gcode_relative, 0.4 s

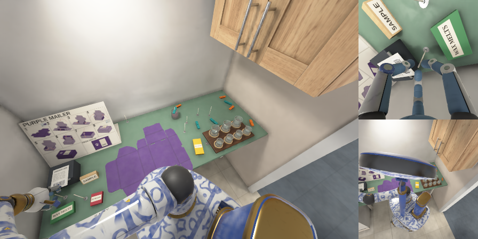R 555 336 864, 32 -19 -93, 7 98 -17, 18, tips 0 -17 146, 14 8 146, -15 8 146. Base. Head -54 50. Camera -15 89 1592, 38 -52 -77, -81 -59 0

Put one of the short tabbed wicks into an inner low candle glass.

G91 G1 X-0.3 Y0.4 Z-12.5 A-0.6 B0.2 C2.0 S19.7
